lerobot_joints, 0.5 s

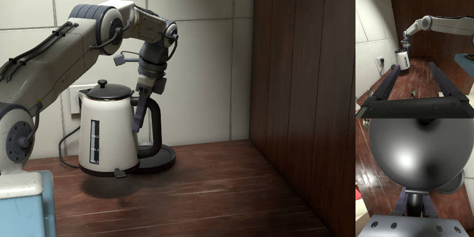R joints 36 66 43 14 76 73, 784 -483 177, 7 24 -97, 92 -39 -3, 24. L joints 15 32 144 86 86 5, 577 14 327, 19 -98 -7, -98 -19 2, 80. Torso joints 803. Camera -587 -282 705, 92 -20 -35, -22 -98 -1
{"right_j1.pos": 36.2, "right_j2.pos": 66.1, "right_j3.pos": 42.8, "right_j4.pos": 14.0, "right_j5.pos": 76.3, "right_j6.pos": 73.1, "right_grip.pos": 30, "left_j1.pos": 15.1, "left_j2.pos": 32.2, "left_j3.pos": 144.3, "left_j4.pos": 85.8, "left_j5.pos": 86.2, "left_j6.pos": 4.5, "left_grip.pos": 100, "t1.pos": 803.5}

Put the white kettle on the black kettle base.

{"right_j1.pos": 36.3, "right_j2.pos": 64.7, "right_j3.pos": 44.9, "right_j4.pos": 15.1, "right_j5.pos": 68.2, "right_j6.pos": 106.5, "right_grip.pos": 0, "left_j1.pos": 15.2, "left_j2.pos": 32.2, "left_j3.pos": 144.4, "left_j4.pos": 85.8, "left_j5.pos": 86.3, "left_j6.pos": 4.4, "left_grip.pos": 100, "t1.pos": 803.9}
